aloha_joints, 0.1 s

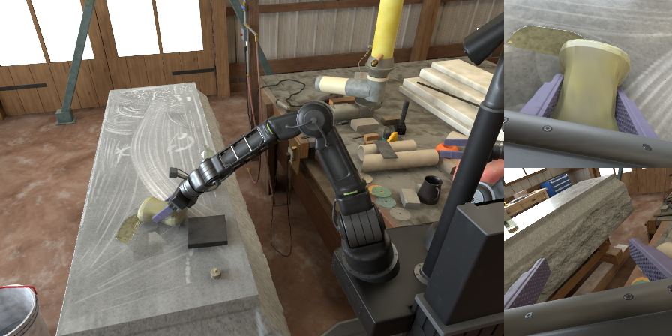R joints -4 -30 -56 138 43 65 61, 352 -284 361, 68 70 -24, 70 -71 -10, 110. L joints -14 30 -85 106 74 12 124, 376 736 256, 30 65 -70, 91 -42 -1, 66. Torso joints 533. Camera -607 652 1052, 81 -18 -56, -23 -97 -1
[-0.241, 0.524, -1.476, 1.854, 1.293, 0.213, 2.168, 0.60, -0.078, -0.525, -0.983, 2.414, 0.744, 1.134, 1.065, 1.00, 0.533]

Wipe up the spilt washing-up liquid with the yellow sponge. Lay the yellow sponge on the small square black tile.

[-0.171, 0.402, -1.443, 1.876, 1.326, 0.195, 2.003, 0.59, -0.076, -0.527, -0.978, 2.414, 0.744, 1.132, 1.068, 1.00, 0.533]
